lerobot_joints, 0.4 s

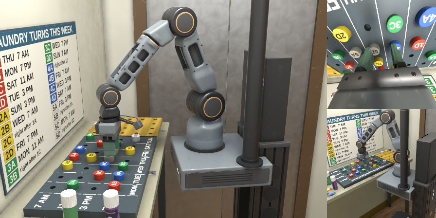R joints -16 13 124 1 42 27, 406 104 80, 0 1 -100, 19 98 1, 45. Torso joints 540. Base. Camera 328 1158 540, -9 -95 -29, -99 10 -2
{"j1.pos": -16.5, "j2.pos": 13.2, "j3.pos": 124.2, "j4.pos": 0.5, "j5.pos": 42.5, "j6.pos": 26.9, "grip.pos": 48, "t1.pos": 540.1, "forward.pos": 0.0, "left.pos": 0.0, "turn_left.pos": 0.0}

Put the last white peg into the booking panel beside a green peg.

{"j1.pos": -1.5, "j2.pos": 14.2, "j3.pos": 123.0, "j4.pos": 0.1, "j5.pos": 42.9, "j6.pos": 12.3, "grip.pos": 48, "t1.pos": 540.1, "forward.pos": 0.0, "left.pos": 0.0, "turn_left.pos": 0.0}
